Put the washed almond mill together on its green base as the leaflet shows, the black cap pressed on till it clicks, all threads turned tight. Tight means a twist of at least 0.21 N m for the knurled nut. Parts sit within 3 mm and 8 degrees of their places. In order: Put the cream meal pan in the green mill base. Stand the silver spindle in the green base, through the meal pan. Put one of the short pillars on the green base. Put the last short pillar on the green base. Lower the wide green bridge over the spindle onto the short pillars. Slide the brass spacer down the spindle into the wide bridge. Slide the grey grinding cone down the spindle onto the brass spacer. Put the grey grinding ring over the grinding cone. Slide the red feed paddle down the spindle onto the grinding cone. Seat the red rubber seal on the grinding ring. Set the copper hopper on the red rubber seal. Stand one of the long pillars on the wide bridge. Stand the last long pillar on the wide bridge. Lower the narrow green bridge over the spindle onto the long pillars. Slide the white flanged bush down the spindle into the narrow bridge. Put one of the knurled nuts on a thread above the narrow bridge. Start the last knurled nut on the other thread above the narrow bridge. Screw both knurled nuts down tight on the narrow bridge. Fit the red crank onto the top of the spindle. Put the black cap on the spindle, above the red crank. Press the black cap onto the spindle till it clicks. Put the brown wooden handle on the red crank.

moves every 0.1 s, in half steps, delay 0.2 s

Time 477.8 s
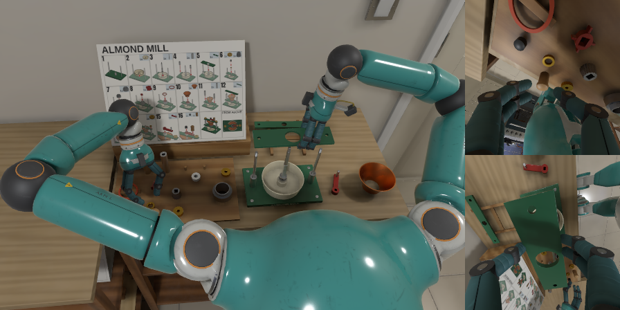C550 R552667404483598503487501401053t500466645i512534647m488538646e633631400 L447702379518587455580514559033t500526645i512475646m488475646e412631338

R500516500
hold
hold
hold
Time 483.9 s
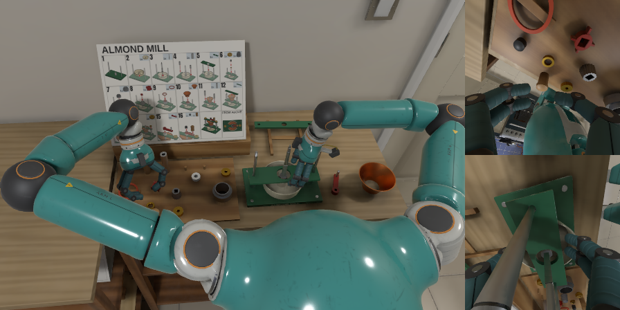C550 R551703403481598501490499401070t500456645i512543647m488543647e637651403 L447703379518587455580514559033t500525629i512476630m488476630e412631338

R551438499500504494500 L500548497
R576442500499506493500 L501536499
R595456499497506491500 L503520500
R603472499499508490500
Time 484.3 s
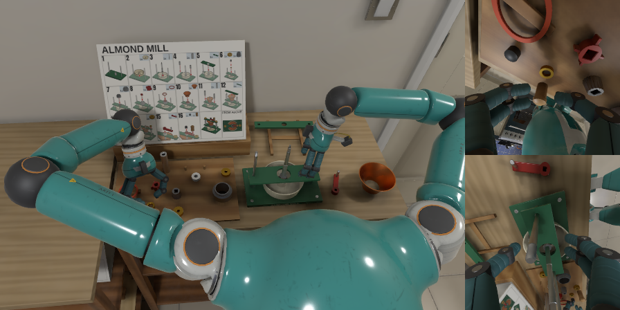C550 R559691404483599502488500401070t500456645i512543647m488543647e641643399 L446712379518587455580514559033t500525629i512476630m488476630e412632340

R605488500499508490500e573484434
R608498500498508489500e570484429
R608506500498508489500
R605514500499508490500
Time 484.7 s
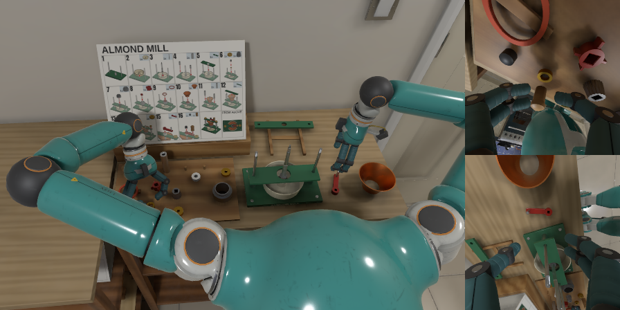C550 R582686403490599501482499402070t500456645i512543647m488543647e657639387 L447713379518587455580514559033t500525629i512476630m488476630e412633341

R603526499499508490500
R598534502499506490500
R578542501499504493500
R557546502499504496500
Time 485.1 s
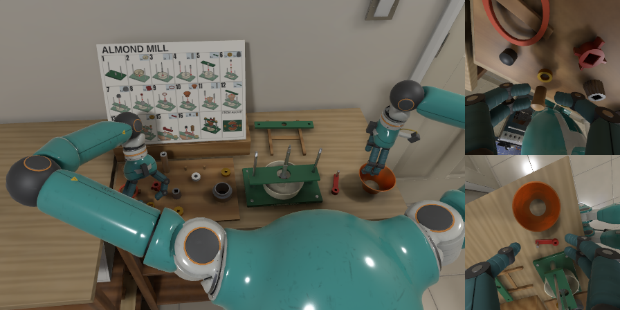C550 R604690403497600501476500403070t500456645i512543647m488543647e670637370 L447713379518587455580514559033t500525629i512476630m488476630e412632341

R531542501
R511532500
R500518500
hold
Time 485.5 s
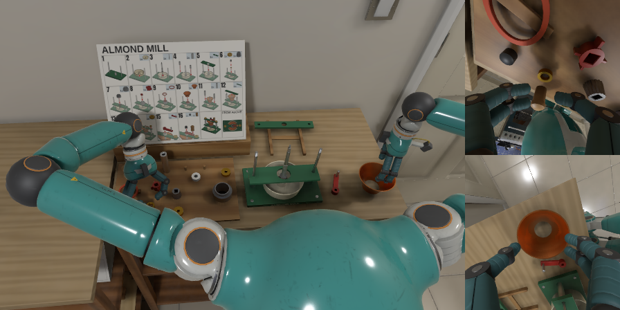C550 R615699403499600500474499403070t500456645i512543647m488543647e675637360 L447713379518587455580514559033t500525629i512476630m488476630e412632341

hold
hold
Rt500492500i500508500m500508500 L497514500500500503500
Rt500483500i500517500m500516500 L497526500
Rt500479501i500521500m500524500 L497530500
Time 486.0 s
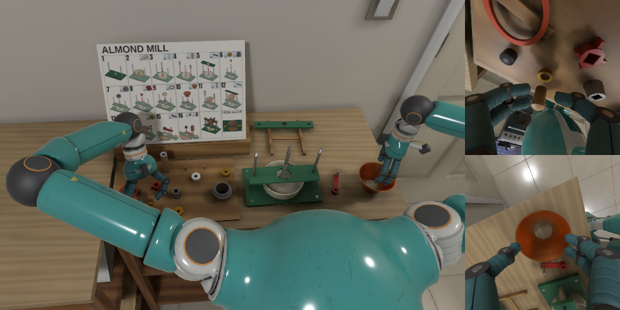C550 R615700403500600500474500403070t500456645i512543647m488543647e676637360 L447713379518587455580514559033t500525629i512476630m488476630e412632341

Rt500480500i500522499m500518500 L499528501
Rt500487500i500514499m500514499 L500518500
hold
Rt500496500i500502500
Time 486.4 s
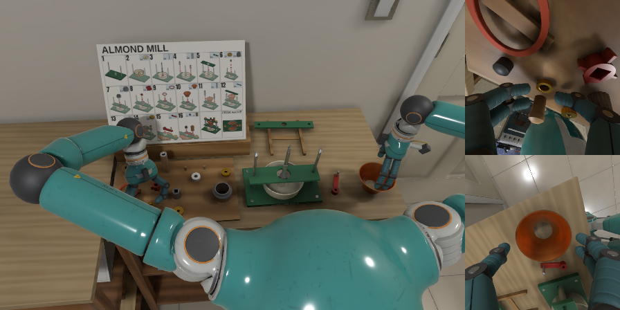C550 R615700403500600500474500403111t500436646i512564647m488564647e676637360 L446719379517588455579515559033t500525629i512476630m488476630e413633343

Rt500498500
hold
Lt500496500i500504500m500504500
Lt500495500i500505500m500505500
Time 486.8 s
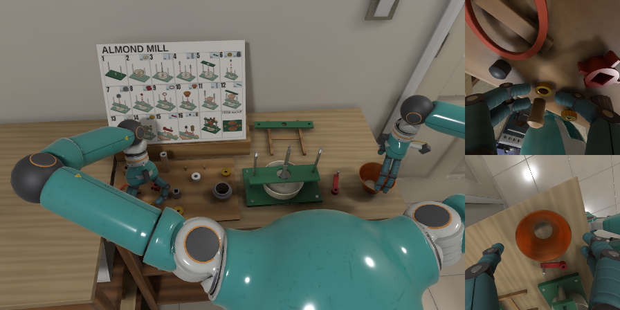C550 R615700403500600500474500403126t500428646i512571646m488571646e676637360 L446720379517588455579515559033t500525629i512476630m488476630e413633344

Lt500495500
Lt500497500i500505500m500505500
Lt500498500i500505500m500505500
Lt500498500m500505500
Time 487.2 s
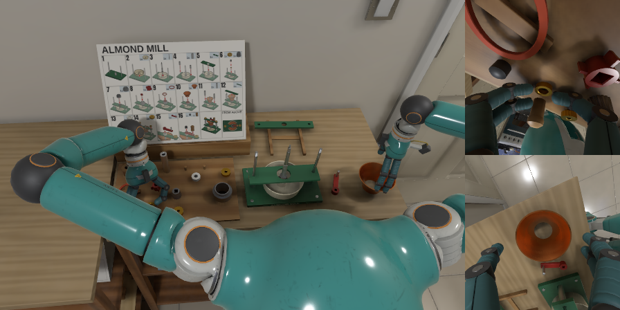C550 R615700403500600500474500403126t500427646i512571646m488571646e675637360 L446720379517588455579515559025t500521629i512480630m488480630e413633344

Lt500497500i500505500m500505500
Lt500496500i500505500m500505500
Lt500501500i500500501m500505500
Li500500499m500505500
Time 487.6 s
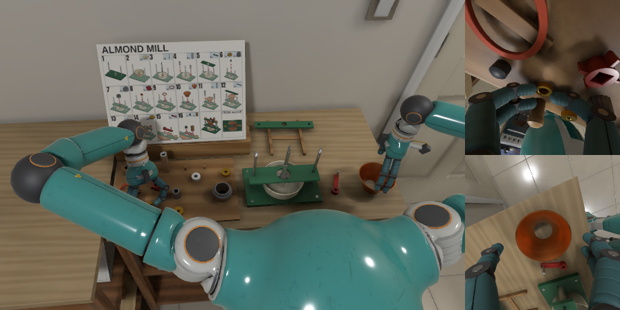C550 R615700403500600500474500403126t500427646i512571646m488571646e675637360 L446720379517588455579515559018t500519630i512484630m488485630e413633344

Li500500499m500505500
Lm500505500
Lm500505500
Lt500497500i500501500m500500499
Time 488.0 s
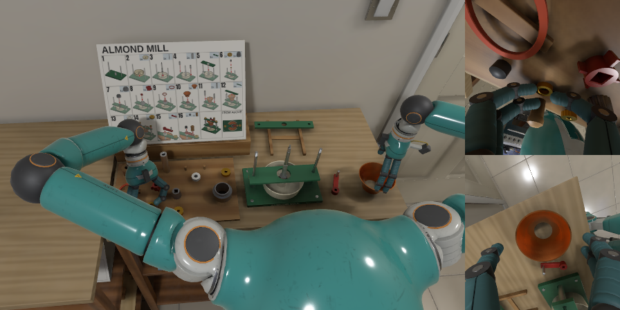C550 R615700403500600500474500403126t500427646i512571646m488571646e676637360 L446720379517588455579515559016t500520630i512484631m488491630e413633344

Lt500494498i500503499m500501499
Lt500493497i500505498m500502498
Lm500502499
Lt500495498
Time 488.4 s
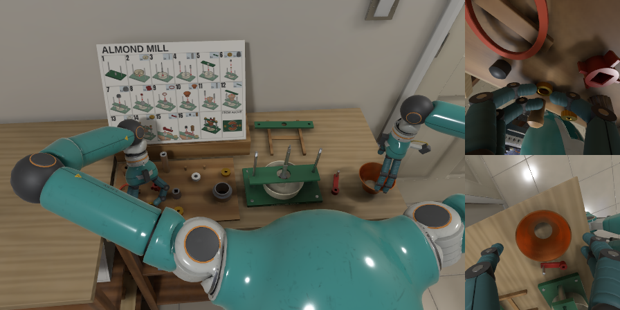C550 R615700403500600500474500403126t500427646i512571646m488571646e676637360 L446720379517588455579515559013t500518630i512484631m488494630e413633344

hold
hold
L499492499
L500480500
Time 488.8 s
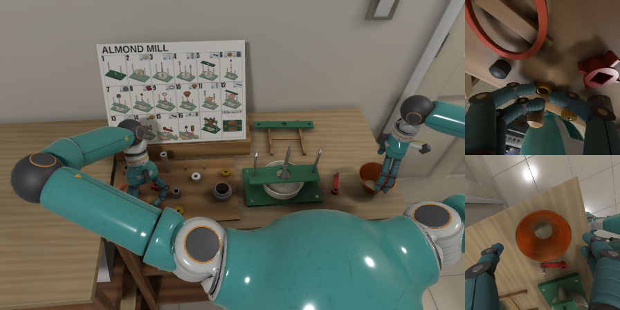C550 R615700403500600500474500403126t500427646i512571646m488571646e676637360 L446720379517588455579515559011t500518630i512483631m488495629e413633344

L504466502
L513454502500502500500
L530440505500506500500
L548430510500508500500t500495498i500507497m500501500
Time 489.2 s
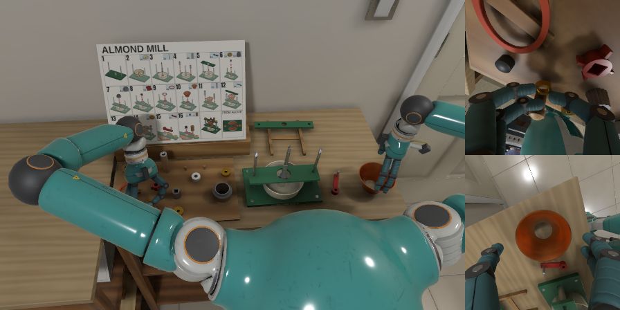C550 R615700403500600500474500403126t500427646i512571646m488571646e675637360 L446716379517588455579515559011t500517630i512483631m488495629e412633342

L565428513500510500500t500497499i500506498m500500501
L576430516499512499500i500505498m500499501
L586432518497514500500e537464553
L590438520500516500500e545460559
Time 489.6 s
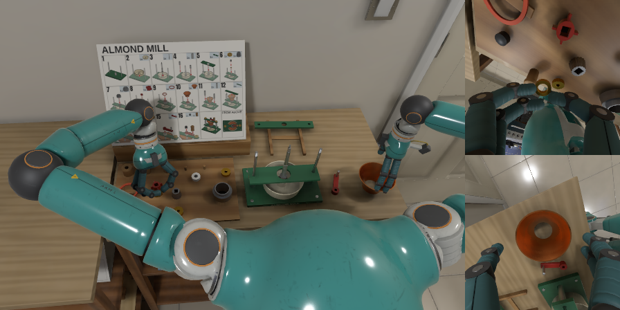C550 R615700403500600500474500403126t500427646i512571646m488571646e675637360 L456702381514588455582515555010t500517630i512483631m488496629e414629344

L594442521500516500500e550464562
L596446520499516499500e558462561
L596452520499518499500
L597452521501518499500
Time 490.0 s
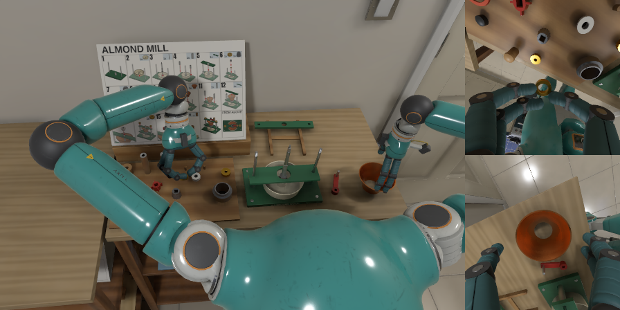C550 R615700403500600500474500403126t500427646i512571646m488571646e675637360 L475688385509588453588515544011t500517630i512484631m488495630e423621356

L600454521501518499500
L598458520499516499500e583470553
L601462520499516499500e590472549
L603462522500516500500e593480547
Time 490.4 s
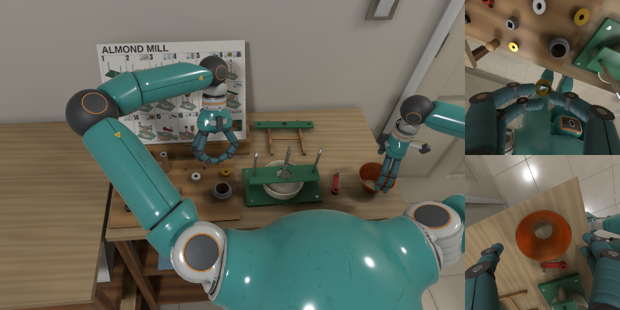C550 R615700403500600500474500403126t500427646i512571646m488571646e675637360 L496677390502588452594515532011t500517630i512484631m488495630e438614370

L603466522500516500500e596486541
L600470521501514499500e599490536
L601478520501512499500e601496531
L598484520500510500500e600504527
